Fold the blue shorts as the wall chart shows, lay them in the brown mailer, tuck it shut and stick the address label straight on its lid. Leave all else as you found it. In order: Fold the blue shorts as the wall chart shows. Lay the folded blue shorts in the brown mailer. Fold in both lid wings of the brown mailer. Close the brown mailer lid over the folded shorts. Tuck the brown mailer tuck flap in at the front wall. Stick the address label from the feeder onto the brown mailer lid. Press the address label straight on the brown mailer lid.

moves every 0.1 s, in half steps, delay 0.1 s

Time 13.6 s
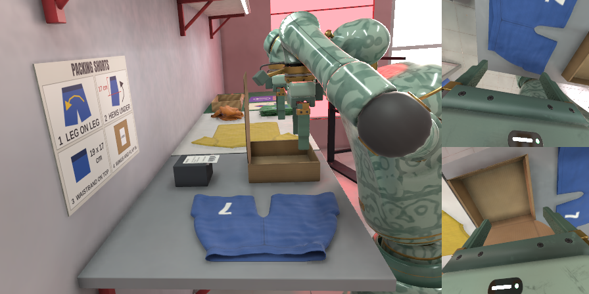C517 R546557513501600501488501401110e561513583 L541552425500600501511499599110e561530363

hold
R502498500 L496498501500500502500
L490498502501500508500
L482498503501500514500e506490501
L474496505501500518500e510488498
L465494508504500522500e509492496
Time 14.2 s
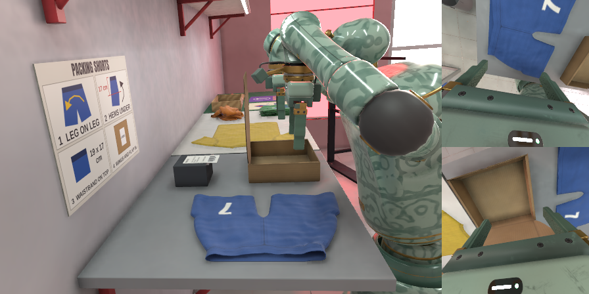C517 R546556513501600501488501401110e561513583 L538552425493600501511500599110e561529363

R500500500 L457494510505500528500e506498497
L453492509504500532500e504498499
L453492509504500532500e502504498
L453492509504502532500
L451492509504502532500
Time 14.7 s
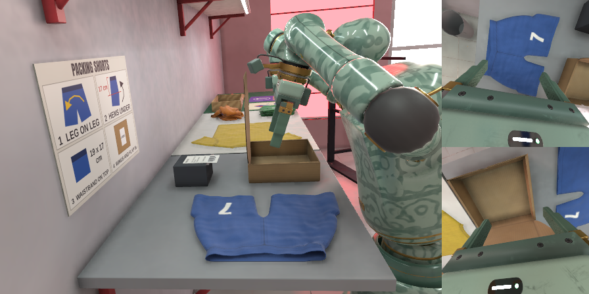C517 R546557513501600501488501401110e561513583 L526550428467594504511499599110e562528362

L451490509504500532500
L453490511504500532500
L453490511504500532500
L455490510504500532500
L455490508504500532500
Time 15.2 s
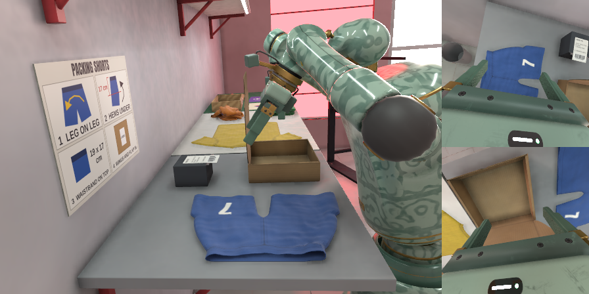C517 R546557513501600501488501401110e561513583 L512548430441580507511500599110e562531362

L453488509504500532500
L459490508503500530500
L467490508503502526500
L475492507504502520500
L480494504503500514500
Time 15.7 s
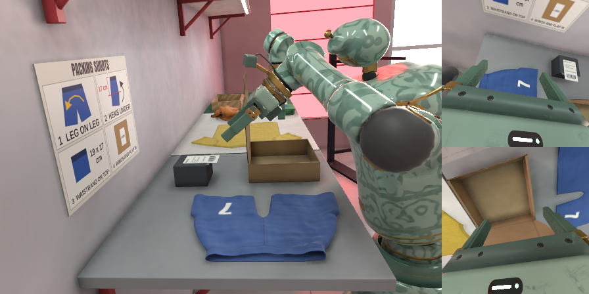C517 R546557513501600501488501401110e561513583 L501545432422562509512500599110e561535361

L490496502501500508500
hold
L500498500
hold
hold
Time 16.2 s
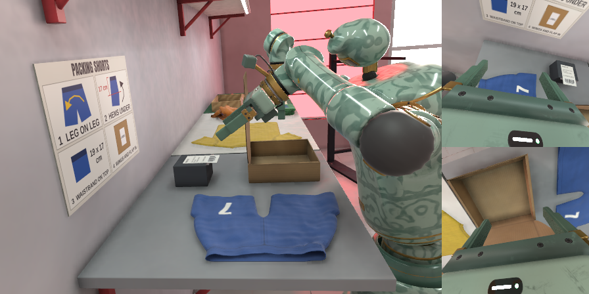C517 R546556513501600501488501401110e561513583 L498545433419558510512500599110e561536361

L500496502501500504500
L499490504501500508500
L495484507502502512500
L490478510503504516500
L488472512504506520500
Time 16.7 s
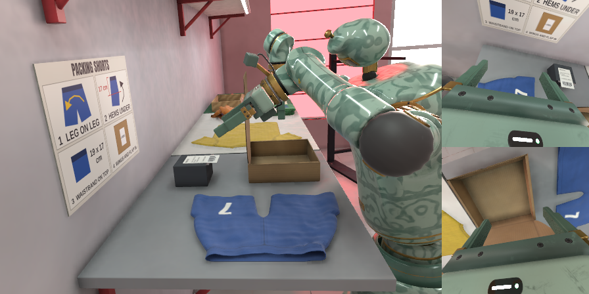C517 R546557513501600501488501401110e561513583 L497542434415552511513500599110e561536361

L485464517505506526500
L485460519505506528500
L485460519505508528500
L485464517505508528500
L488470514504506524500
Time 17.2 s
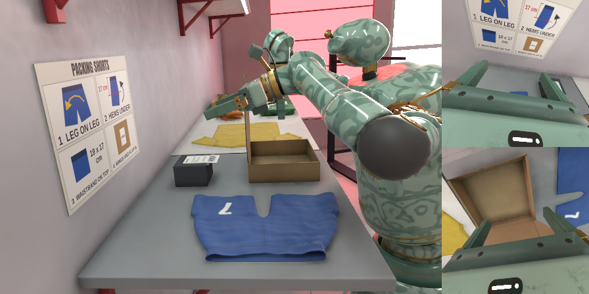C517 R546557513501600501488501401110e561513583 L493533438406530518519499598110e560538361

L492476512503504518500
L496482509502502512500
L497490505501502508500
hold
L502498500
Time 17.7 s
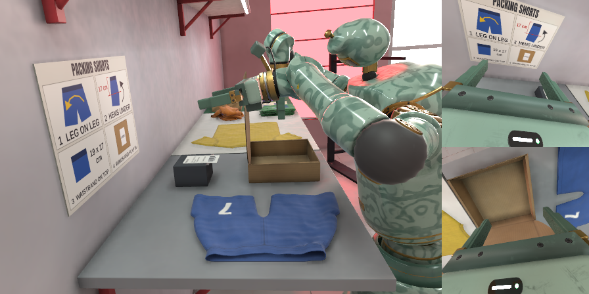C517 R546557513501600501488501401110e561513583 L490528441404518522522500598110e559539361

hold
hold
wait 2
B499504499
B498511498
B496519497
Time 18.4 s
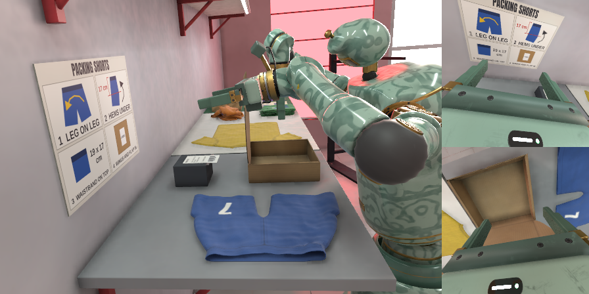C517 R546557513501600500488501401110e561513582 L491528440404518522522500597110e559539361

B495526497
B494533496
B493539494
B491544493
B490548493
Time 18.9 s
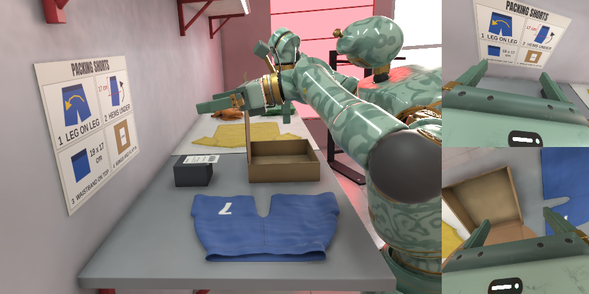C517 R548557497501600501486501401110e563513568 L491528425404518524524500597110e558539346

B490551493
B490553492
B490555492
B490555492
B490554492
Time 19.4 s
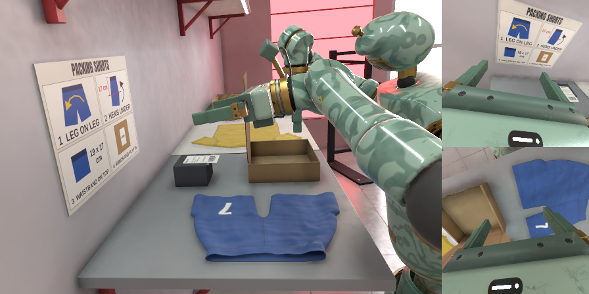C517 R550557470501600501483501401110e568513541 L491528400405518526527500596110e556539320

B490552492
B490550493
B491546494
B492541494
B493535495
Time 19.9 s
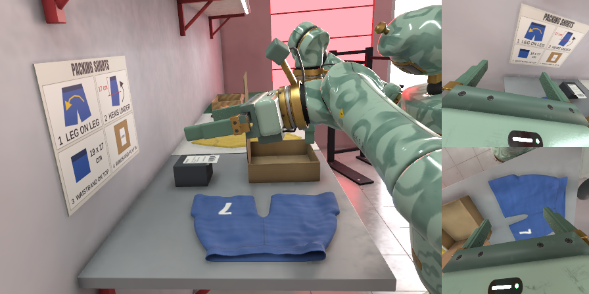C517 R552556444501600501481501402110e571513515 L491528376406517529529500596110e554539294

B495529496
B496523497
B497515498
B498507499
hold
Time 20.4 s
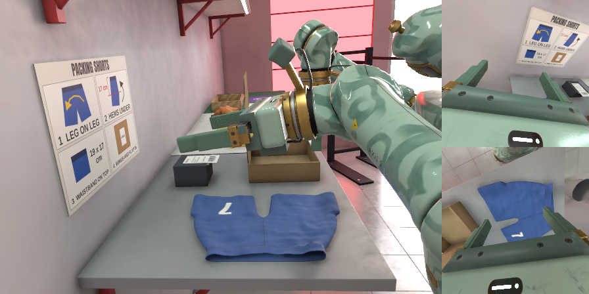C517 R552556433501600501479501402110e573513501 L491528365406517530531500595110e552539281

hold
hold
hold
hold
hold
R496502503500502500500 L500504502502498498500
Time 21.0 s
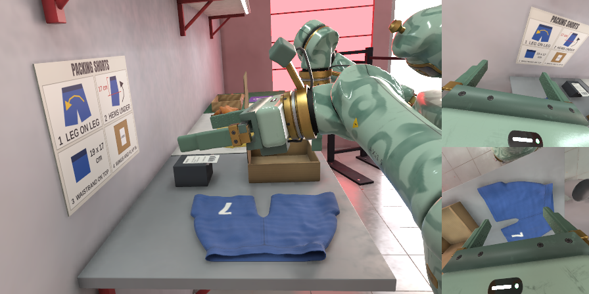C517 R552557433501600501479501402110e573513501 L491528366406518530531500595110e552539280

R491504504502506502496 L501508504505494493496
R483508507502510502500 L499514508506490489500e485482517
R477510510502514502497 L500520512508488486497e486468521
R472512511503518504500 L499526514511484484500e487462527
R468514512505520503496 L499528514513482481496e480464534
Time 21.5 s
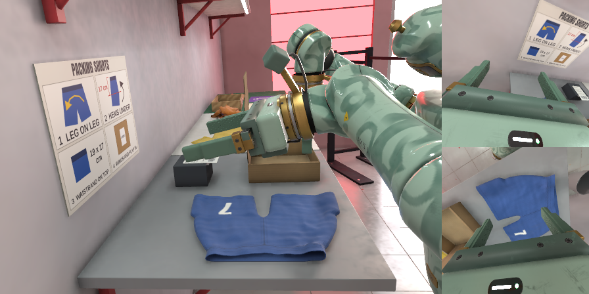C517 R548558435500600502471502404103e573514501 L490532368406524524523492597103e549536284

R464516515505522503500 L499532514512480477500e474472537
R464516515505522505496 L499532516512480477496e473476542
R466516514505520505500 L501532518512480479500e477472543
R464516515505520503497 L499532518514480479497e483470538
R466514514505522503500 L501530516514480477500e486470535
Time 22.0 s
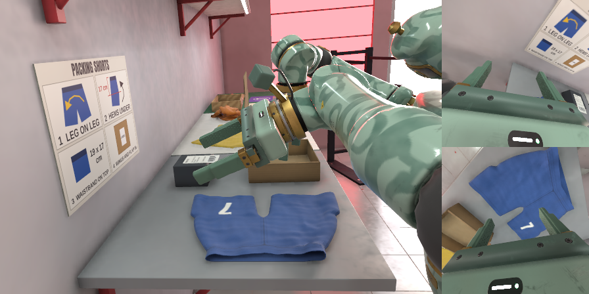C517 R538563439498600507452505412092e571516500 L490541372409541510501477597092e543528294

R466516514505522505496 L503532516512480477496e487472539
R464516515505520505500 L501532518512480479500e487476539
R464516515503520506496 L502532520514482479496e488482535
R466514512503520504500 L501530518514482477500
R466516512505520503497 L503530518512480477497
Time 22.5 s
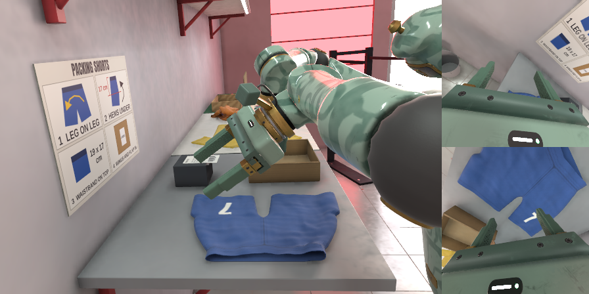C517 R528568443496599512435506424084e568517498 L490550378418558501477466591084e539521304

R464516515505522505500 L501532518512480479500
R464516517505522505496 L501532518514482479496
R466514514505520503500 L504530520514482479500
R466516512505520503496 L504530520514480479496
R466516514505522505500 L502530520512480479500
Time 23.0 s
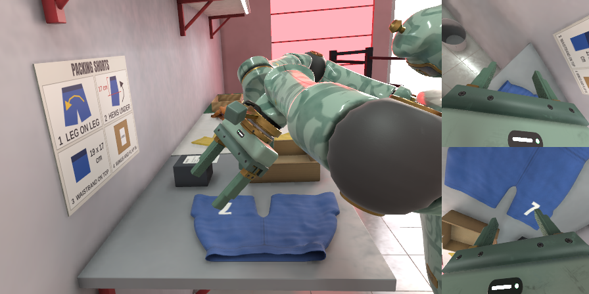C517 R518572447496598517421508439073e565519494 L490559383432574495454462580073e534523312

R466516514505522505497 L504530520512482479497
R466514514505520505500 L504530520514482479500
R466514514505520503496 L504530520514480479496
R466516514505522503500 L504530522514480479500
R466516514503522506496 L502528522514480479496
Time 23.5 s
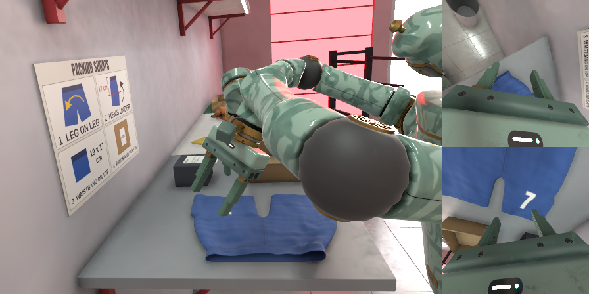C517 R508577451497597523410507457066e561522490 L490568388450586495432465564066e530528319

R468516512503520506500 L502528522512482479500
R466514514505520503497 L504528522512482479497
R466514514505520503500 L504528522514480479500
R466516514505520505496 L504528522514480479496
R466516514505522505500 L504528524514482479500
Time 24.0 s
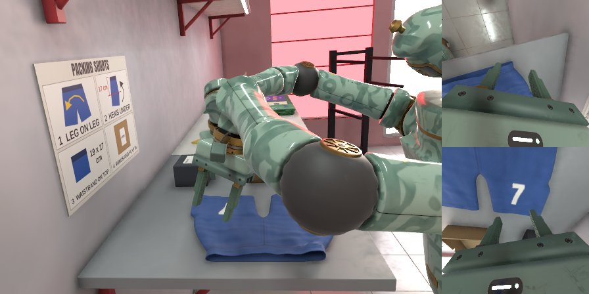C517 R498582455499596527403506476055e557525484 L491576394469595499415473546055e526534325

R468514514505522503496 L504528524514482479496
R468514514505520503500 L504528522514480479500
R466514512505520505497 L504528522512480479497
R466516512505520505500 L504526524512482479500
R466516514505520505497 L502526524514482479497
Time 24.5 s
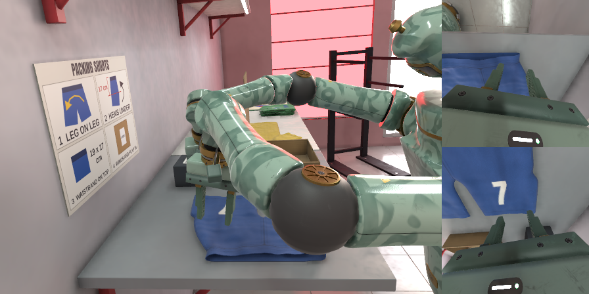C517 R489586458502595531400503496048e553530476 L492584401489599507404487526048e524543330

R470514512505518503500 L502522520513484483500
R477510508503514504500 L503518516510486486500
R485506507503510504500 L502512512508488488500
R489504506502508502500 L502508510505492493500
hold
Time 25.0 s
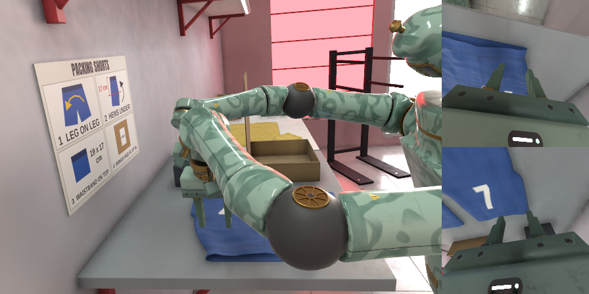C517 R482590461504594534401500511045e549537465 L492590405502599516401499512045e523550333

L502500502502500500500
R500496500500500502500
R500498500 L502498500500500500500
hold
R502500502 L500500500
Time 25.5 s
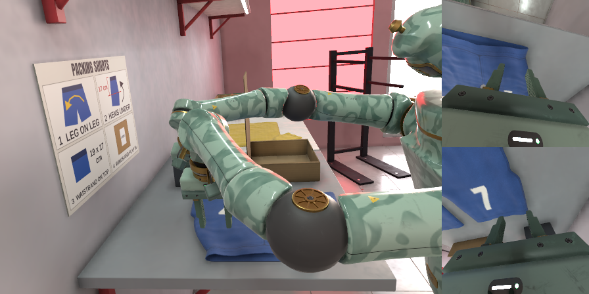C517 R481590461504594534401500512045e549538463 L492590406502598517401500512045e523551333

R500510512496500501500 L498510500498500500500
R496522523492500501500 L498522498
R493528528492500501500 L496528501498500500500
R493528528492500501500 L494528499496500501500e499520506
R493528528490500502500 L496526499
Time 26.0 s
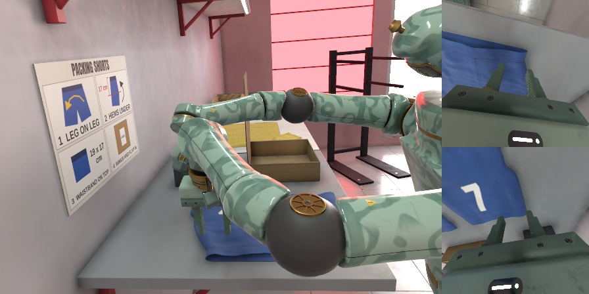C517 R480595466503596529401500512045e549540467 L491595406502599516401500512045e523553334

R495528525490500502500 L496526499498500500500
R497526517 L498526498
R499524504 L500524500
R502524498 L502524500
R502520498 L502522500
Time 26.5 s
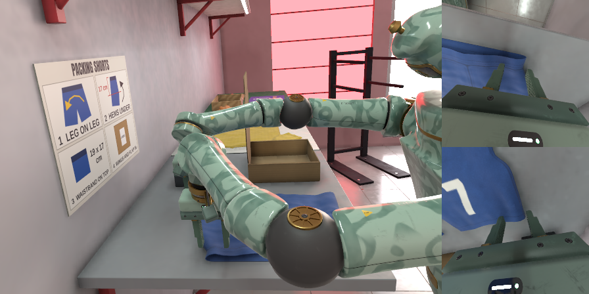C517 R479603470502597524401500512045e549545471 L490603406502599514401500512045e523557335

R502516500 L500516500
R500510500 L500510500
R500508500 L502508500
R502506500 L502506500
L502504500500500500497
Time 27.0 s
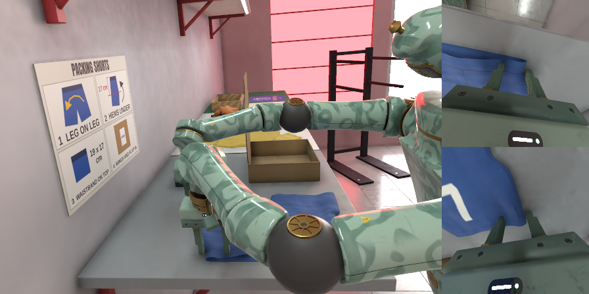C517 R479607470502597524401499512045e549548471 L490607406502599514401500512045e523560335

R502500500
hold
hold
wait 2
R502500500500500500494 L502500500500500502496
R504500499500500500488 L504500499500500502490
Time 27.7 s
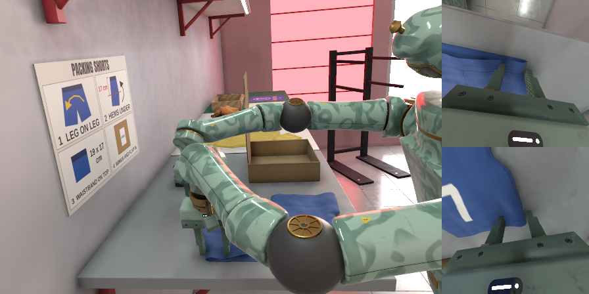C517 R479607470502597524401500512044e549548471 L490607406502599514401501512040e523560335

hold
R502500502500500500492 L504502499500500500493
R504500499
R504500499500500500495 L504502499498500500495
R504500499 L506502499
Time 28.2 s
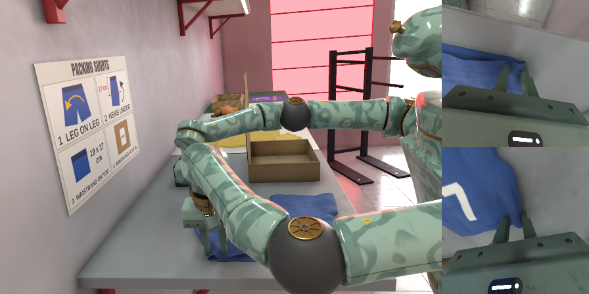C517 R480607470503597524401500512020e549547472 L491607406502599514401500512021e523560334

R504500501500500500495 L506502499500500500494
R504500501
R504500501500500500494 L504502499500500500495
R504500499 L506502499
R504500499500500500496 L506502499500500500496
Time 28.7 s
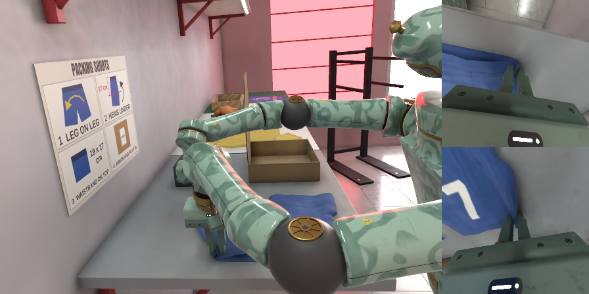C517 R481607470503597524401500512010e549547474 L492607406501599514401500512010e523560334

R504500499 L506502499
R504500499 L506502499
R504500499 L506502499
R504500501 L506502499
hold
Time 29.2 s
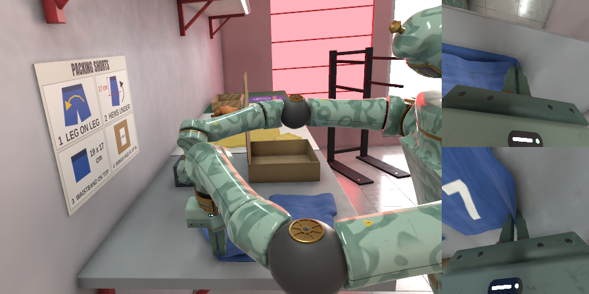C517 R482607470503597524401500512008e550546476 L493607405501599514401499512004e523561333

hold
hold
R502492500 L502498498
R502482500 L502492500
R504472499 L504486499
R506466499 L504482499500500500495
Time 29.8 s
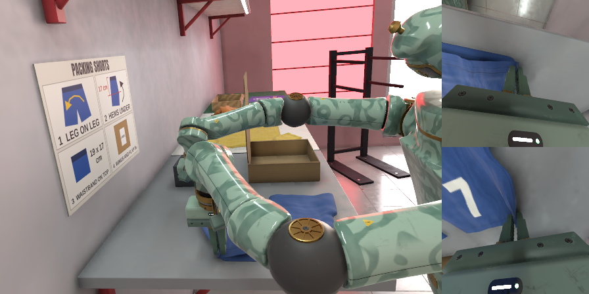C517 R482605470503597524401500512008e550545476 L493606405501599514401500512004e523560333

R510460500 L506478499
R514452499 L508474499
R520446496 L512470498
R528444497 L516470497
R536444495 L520470496
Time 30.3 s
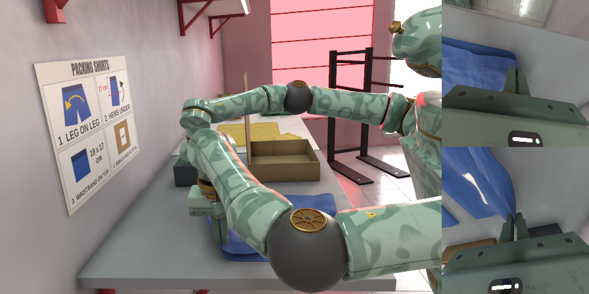C517 R485593470503597524401500512008e552537480 L495599405501599514401500512003e523557332

R544444496e523466538 L524470498
R550448495e528468542 L528472497
R556452494 L530474497498500498500
R561458491 L531478494
R566462492 L533480494
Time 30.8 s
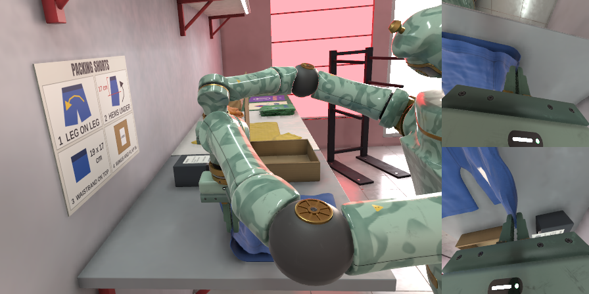C517 R498579468502597524401499512008e559527490 L502592404502599513401500512003e523553330

R572468491 L538482495
R573476491 L540484495e502504489
R575482490 L540490495
R575488490 L540494495
R577496490 L542496494
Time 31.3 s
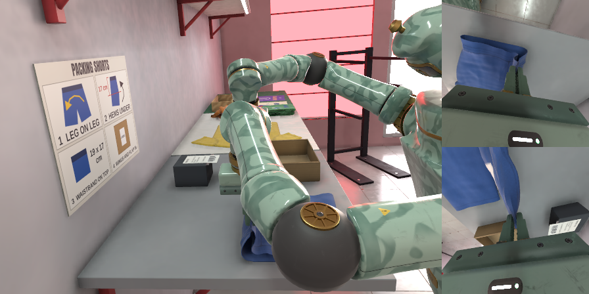C517 R518572466502597524401499512008e569520501 L512588403502599513401500512003e524552327

R577502490 L542498494
R573508491 L540502495
R570512491 L538506495
R562516493 L532508496
R556520494 L528508495
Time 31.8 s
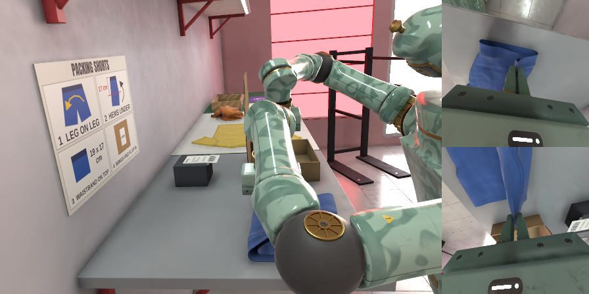C517 R537574464502597524401499512008e576520509 L522589402502599513401500512003e524554325

R546520494 L524508496
R535516493 L520506496
R526512497 L514506497
R518510499 L510504498
hold
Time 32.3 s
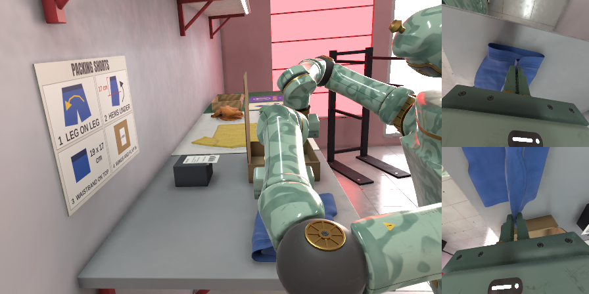C517 R547578463503597524401500512008e578523513 L527591401502599513401500512003e525556324

R504500499 L502500500
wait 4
L502498500
R502498500
hold
hold
R512508498 L506502499
R522518496 L514508497
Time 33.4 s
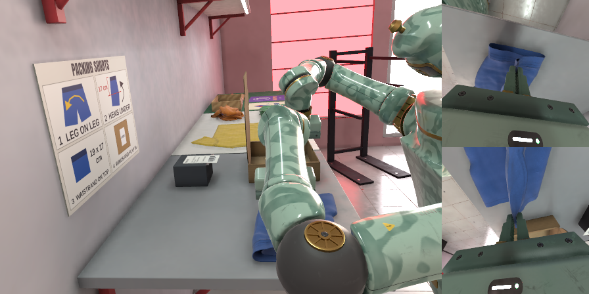C517 R548579462503597524401500512008e579524514 L528591401502599513401500512003e525556324

R532526496 L520512496
R538534497 L522516496
R538538497 L522518498
R536540495 L520518498
R534540496 L518518499
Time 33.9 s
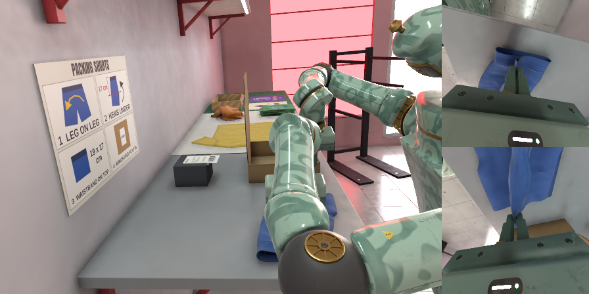C517 R557588461502597524401500512008e579529516 L533596401502599513401500512003e525559324

R530538497 L516518497
R524538498 L514518497
R520538498 L512518498
R516534499 L510516498
R512528498 L506514499
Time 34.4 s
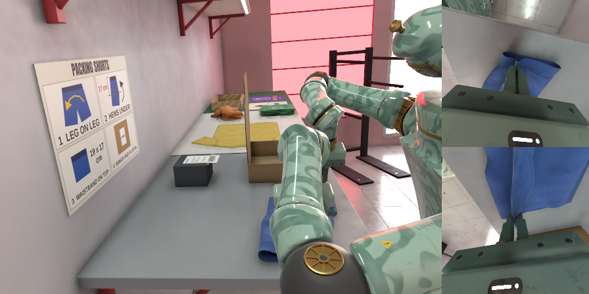C517 R563599461503597524401500512008e577536517 L537601400502599513401500512003e525563323

R506520499 L504510499
R504514499 L502506500
hold
hold
hold
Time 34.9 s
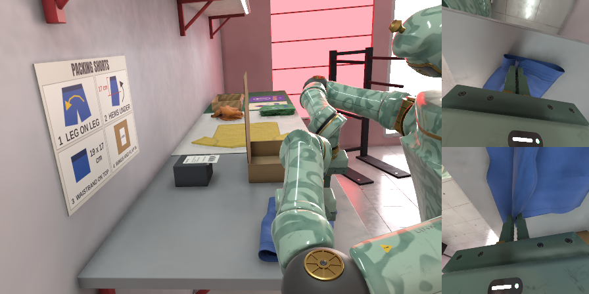C517 R565603460503597524401500512008e576539517 L537603400502599513401500512003e526564323

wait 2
R506500501499500496500 L506498499500500500510e500510500
R510500500499500494512 L510498498500500500517
R512498498499500492500 L510498498
R512496498499500492519 L510498498500500502527
R512498498499500492500 L510498498
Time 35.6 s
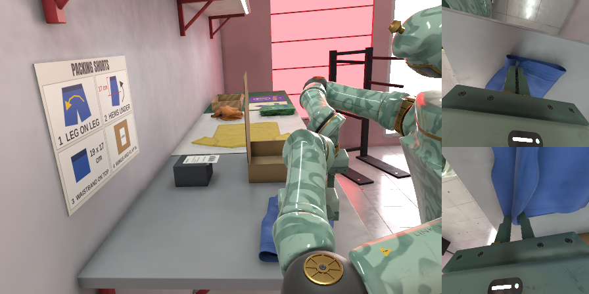C517 R566603460507597523401505512030e576540518 L539603400502599513401500512003e526566323

R512498498501500492510 L512498498500500500525
R512498498501500492500 L512498500
R510498498499500494500 L510498500
R508498501499500496500 L506498499
hold
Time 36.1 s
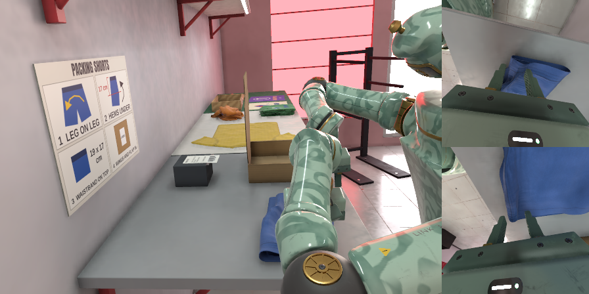C517 R569603460514596523401511512040e576540518 L541603400502599514401500512040e526566324

hold
hold
R500488498498496500500 L500492500500500500503
R498474498496492501505 L502484500500500500506
R498460498496486501500 L502476500
R495452497494482501503 L502470498500500500504
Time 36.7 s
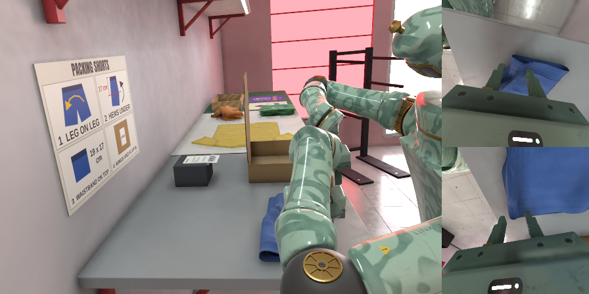C517 R569600460513597522401512508045e577538518 L541601400502599514401500512046e525565324

R493458495494478501500 L499464496
R491470496494474499503 L499462496
R489478494494472499500 L501464494498504500500
R489482494496472499500 L501466492498510502504
R489482494496470499500 L500468488498514502500
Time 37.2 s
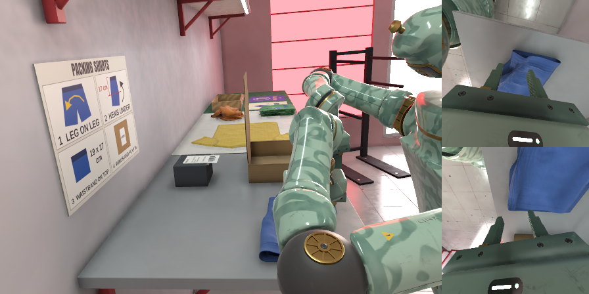C517 R567590459509598518402512486051e580532518 L541592399502599513401500513050e525558324

R488484492496470499505 L497470486496514501500
R486484490496472501500 L497470484496512501500
R486486490496472501500 L498470480496512501504
R486486488496472499500 L496470476498514500500
R486488488494470499504 L495472474498514502500
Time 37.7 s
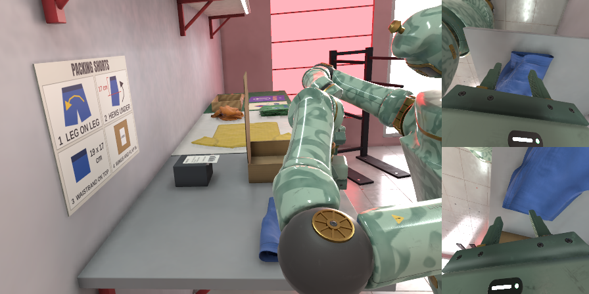C517 R563586457505599516409511459056e580529517 L541583395502599510403499525058e525551322

R486488488494470499500 L495472472496514503500
R486488488496472499500 L495472470496512501504
R483490487496472501500 L494474467496512501500
R483492485496472501503 L493476463496514501500
R483492485496472499500 L493476461496514501500
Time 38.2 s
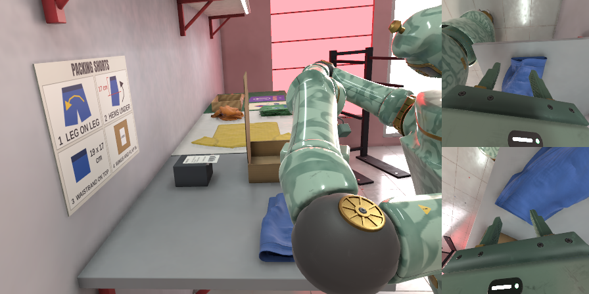C517 R558583453502599512424509435060e579527515 L539576387502600508407499538062e528544315

R481492483496470499500 L490476459496512501500
R481492483496470499500 L490478457496512503500
R481492483494472499500 L492480455498514502503
R480494481494472501500 L491482451498514500500
R480496481496472501503 L489484449496512501504
